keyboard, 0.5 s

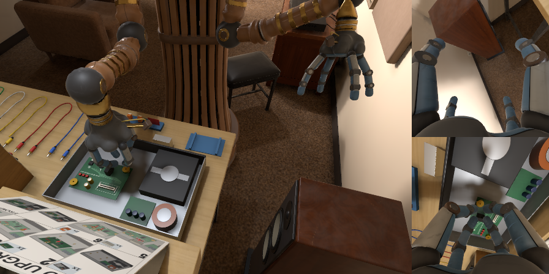R -265 639 430, 0 100 -1, -65 -1 -76, 24, tips 0 -22 179, 22 0 179, 0 22 179, -22 0 179. L 423 524 616, -2 82 -58, -100 0 2, 195, tips 0 110 179, 110 0 179, 0 -110 179, -110 0 179. Base. Camera 753, 0 78 63, 100 0 0

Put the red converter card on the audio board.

R> r4 q1 x1
